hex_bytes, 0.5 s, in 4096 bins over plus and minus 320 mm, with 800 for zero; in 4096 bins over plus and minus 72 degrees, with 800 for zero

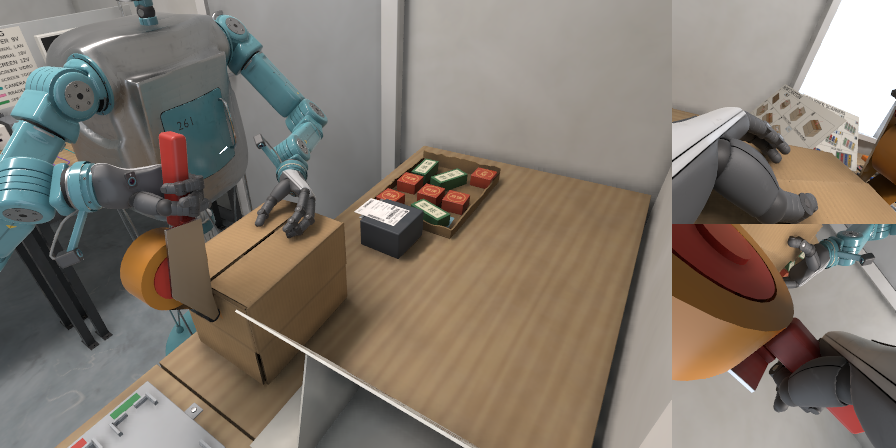R -190 269 462, 89 -5 -45, 45 19 87, 0, tips 37 74 92, 19 32 101, 5 34 72. L -141 436 635, -49 35 -80, -82 14 56, 53, tips 20 -15 124, 21 -84 125, 5 -82 125. Base. Camera 645, -4 57 82, 100 6 0

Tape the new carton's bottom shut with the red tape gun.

7FB8078007FA7E2835FFF8008008008008008008008008008017FF7FD8008008005DA7FF8078017FF7FA800800800800800800800
